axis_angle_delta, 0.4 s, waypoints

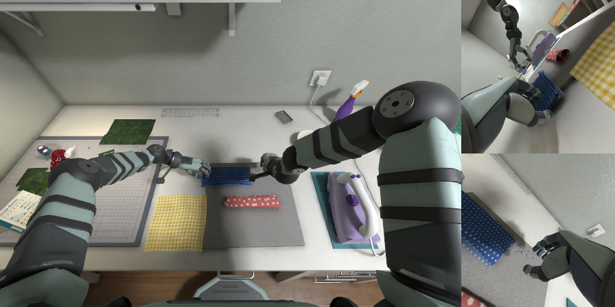R 526 -124 206, 9 9 -99, 100 -1 9, 30, tips 13 18 104, 18 61 105, 3 61 105, -10 61 102. L 536 113 146, -1 -38 -93, 1 93 -38, 24, tips 13 -21 104, 17 -58 105, 3 -58 105, -10 -58 102. Base. Head 0 52. Camera 131 1 816, 61 0 -79, 0 -100 0

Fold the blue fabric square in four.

right position: 0.0 0.0 0.0; gripper: 3.1; thumb: 0.0 0.0 0.0; index: 0.0 -0.1 0.0; middle: 0.0 0.1 0.0; ring: 0.0 0.0 0.0
left position: -0.1 -0.2 -0.8; rotation: 0.80 -0.17 0.58 0.1; gripper: 2.4; thumb: 0.0 0.0 0.0; index: 0.0 0.0 0.0; middle: 0.0 0.0 0.0; ring: 0.0 0.0 0.0
base: 0.0 0.0 0.0
